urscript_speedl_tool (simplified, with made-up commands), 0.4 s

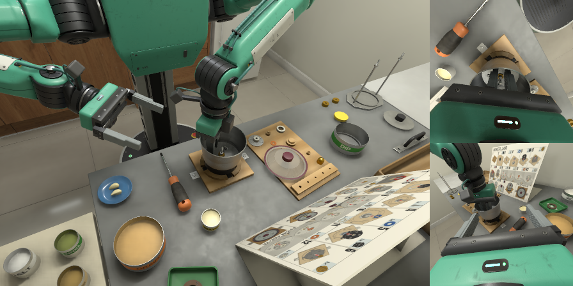R -128 368 382, 94 26 -23, -23 0 -97, 110. L 20 474 423, 0 100 0, 38 0 92, 14. Base. Camera 550, 4 74 67, 100 -6 0

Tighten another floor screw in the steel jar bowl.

right: speedl(in_tool([0.000, 0.000, 0.000, 0.00, 0.00, 0.00]), a=5)
right: rq_move(0)
left: speedl(in_tool([0.006, -0.001, 0.032, 0.00, -0.01, -0.81]), a=5)
left: rq_move(222)
set_base([0.000, 0.000, 0.000])
